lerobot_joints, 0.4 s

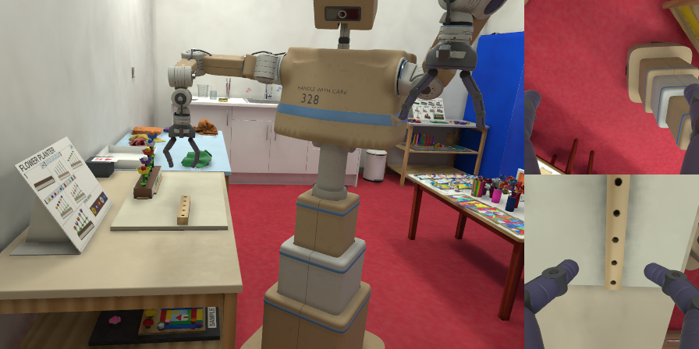R joints 103 78 -115 115 -77 -3 -4, 279 -465 198, 0 0 -100, -64 77 0, 60, tips 0 -38 146, 0 38 147. L joints 145 26 -145 75 -83 51 -152, 416 380 475, 0 0 -100, 0 -100 0, 126, tips 0 75 146, 0 -74 147. Torso joints 590. Base. Camera 1304 495 562, -82 -50 -27, -53 85 5
{"right_j1.pos": 102.8, "right_j2.pos": 78.2, "right_j3.pos": -115.1, "right_j4.pos": 115.1, "right_j5.pos": -77.3, "right_j6.pos": -3.1, "right_j7.pos": -3.7, "right_grip.pos": 47, "right_thumb_x.pos": 0.0, "right_thumb_y.pos": -38.3, "right_thumb_z.pos": 146.2, "right_index_x.pos": 0.0, "right_index_y.pos": 37.8, "right_index_z.pos": 146.6, "left_j1.pos": 144.8, "left_j2.pos": 26.2, "left_j3.pos": -144.6, "left_j4.pos": 75.4, "left_j5.pos": -83.3, "left_j6.pos": 50.7, "left_j7.pos": -151.7, "left_grip.pos": 100, "left_thumb_x.pos": 0.0, "left_thumb_y.pos": 74.5, "left_thumb_z.pos": 146.0, "left_index_x.pos": 0.0, "left_index_y.pos": -74.1, "left_index_z.pos": 146.5, "t1.pos": 590.3, "forward.pos": 0.0, "left.pos": 0.0, "turn_left.pos": 0.0}

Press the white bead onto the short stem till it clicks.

{"done": true}
